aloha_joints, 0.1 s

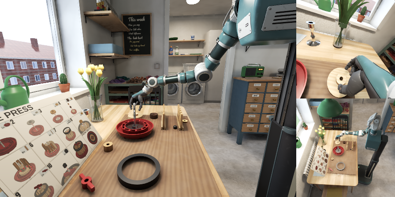R joints 25 28 -20 61 45 -41 11, 638 -259 830, 5 31 -95, 99 -15 1, 33, tips 15 14 124, 15 79 125, 6 43 74, -10 40 66, -22 39 59. Torso joints 846. Base. Camera 254 612 1136, 31 -92 -24, -95 -31 -1
[0.438, 0.483, -0.345, 1.070, 0.778, -0.711, 0.195, 0.34, 0.015, 0.014, 0.124, 0.015, 0.079, 0.125, 0.006, 0.043, 0.074, -0.010, 0.040, 0.066, -0.022, 0.039, 0.059, 0.846, 0.000, 0.000, 0.000]

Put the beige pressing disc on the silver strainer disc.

[0.435, 0.485, -0.344, 1.078, 0.776, -0.715, 0.199, 0.34, 0.015, 0.014, 0.124, 0.015, 0.080, 0.125, 0.006, 0.043, 0.074, -0.010, 0.040, 0.066, -0.021, 0.040, 0.058, 0.846, 0.000, 0.000, 0.000]
